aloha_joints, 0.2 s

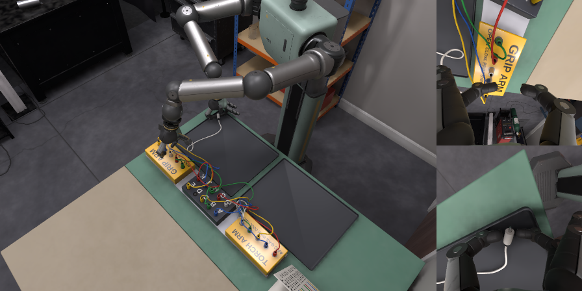R joints 91 15 -115 109 -66 -5 11, 404 -43 2, -4 0 -100, -99 15 4, 20, tips 0 -20 126, 23 102 130, 0 18 129, -23 99 132. L joints 100 10 -113 51 -70 14 -18, 736 135 153, 21 -2 -98, 86 49 17, 36, tips 0 27 129, 23 -100 132, 0 -26 131, -23 -102 129. Torso joints 805. Base. Camera 914 938 1271, -27 -52 -81, -88 47 -1
[1.748, 0.181, -1.967, 0.884, -1.216, 0.237, -0.311, 0.28, 0.000, 0.027, 0.129, 0.023, -0.100, 0.132, 0.000, -0.026, 0.131, -0.023, -0.102, 0.129, 1.583, 0.270, -2.010, 1.910, -1.148, -0.096, 0.186, 0.16, 0.000, -0.020, 0.126, 0.023, 0.102, 0.130, 0.000, 0.018, 0.129, -0.023, 0.099, 0.132, 0.805, 0.000, 0.000, 0.000]

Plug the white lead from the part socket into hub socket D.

[1.749, 0.182, -1.966, 0.886, -1.218, 0.237, -0.310, 0.28, 0.000, 0.027, 0.129, 0.023, -0.103, 0.128, 0.000, -0.027, 0.131, -0.023, -0.102, 0.129, 1.575, 0.271, -2.016, 1.904, -1.144, -0.094, 0.181, 0.00, 0.000, -0.010, 0.124, 0.023, 0.096, 0.135, 0.000, 0.002, 0.121, -0.023, 0.096, 0.135, 0.804, 0.000, 0.000, 0.000]
